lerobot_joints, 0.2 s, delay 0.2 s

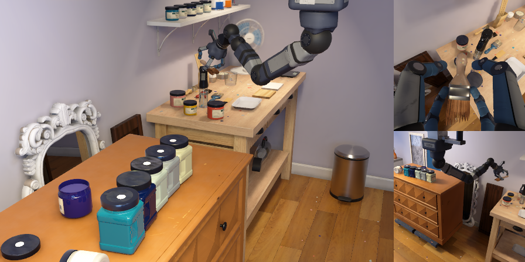R joints -58 51 82 -1 -84 136, 367 585 321, 39 63 -67, 35 -78 -53, 70, tips 0 -43 146, 43 0 147, 1 43 147, -43 -1 147. Torso joints 556. Base. Camera -1630 -303 775, 85 40 -35, 43 -90 0
{"j1.pos": -57.7, "j2.pos": 50.6, "j3.pos": 81.8, "j4.pos": -1.4, "j5.pos": -84.4, "j6.pos": 136.3, "grip.pos": 47, "thumb_x.pos": 0.0, "thumb_y.pos": -42.8, "thumb_z.pos": 146.4, "index_x.pos": 43.0, "index_y.pos": 0.0, "index_z.pos": 146.6, "middle_x.pos": 0.8, "middle_y.pos": 43.4, "middle_z.pos": 146.7, "ring_x.pos": -43.2, "ring_y.pos": -0.6, "ring_z.pos": 146.8, "t1.pos": 556.2, "forward.pos": 0.0, "left.pos": 0.0, "turn_left.pos": 0.0}

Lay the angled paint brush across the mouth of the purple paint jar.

{"j1.pos": -57.8, "j2.pos": 50.6, "j3.pos": 81.8, "j4.pos": -0.7, "j5.pos": -84.4, "j6.pos": 135.6, "grip.pos": 37, "thumb_x.pos": 0.0, "thumb_y.pos": -43.7, "thumb_z.pos": 146.4, "index_x.pos": 43.6, "index_y.pos": 0.0, "index_z.pos": 146.3, "middle_x.pos": -2.8, "middle_y.pos": 38.4, "middle_z.pos": 145.7, "ring_x.pos": -38.4, "ring_y.pos": 2.5, "ring_z.pos": 145.9, "t1.pos": 556.2, "forward.pos": -16.7, "left.pos": 0.0, "turn_left.pos": 0.7}
